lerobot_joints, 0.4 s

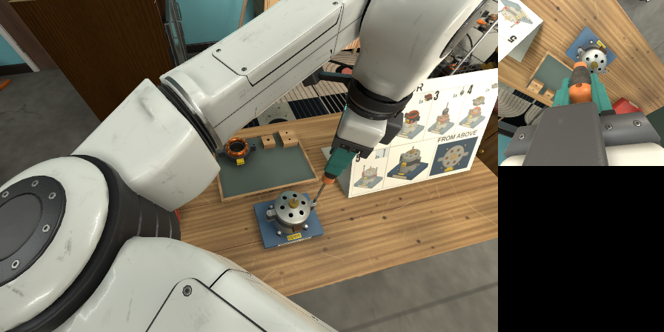R joints -55 82 80 118 -87 -102 65, 701 -17 270, 1 1 -100, -80 60 0, 31. Torso joints 489. Base. Head -12 56. Camera 512 181 578, 55 -11 -83, -20 -98 0
{"j1.pos": -54.5, "j2.pos": 82.4, "j3.pos": 80.3, "j4.pos": 118.0, "j5.pos": -87.0, "j6.pos": -102.5, "j7.pos": 64.7, "grip.pos": 33, "t1.pos": 489.0, "forward.pos": 0.0, "left.pos": 0.0, "turn_left.pos": 0.0, "pan.pos": -11.7, "tilt.pos": 55.7}

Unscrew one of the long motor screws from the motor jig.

{"j1.pos": -54.7, "j2.pos": 82.8, "j3.pos": 80.6, "j4.pos": 118.0, "j5.pos": -87.2, "j6.pos": -101.3, "j7.pos": 117.2, "grip.pos": 0, "t1.pos": 488.1, "forward.pos": 0.0, "left.pos": 0.0, "turn_left.pos": 0.0, "pan.pos": -11.6, "tilt.pos": 55.7}
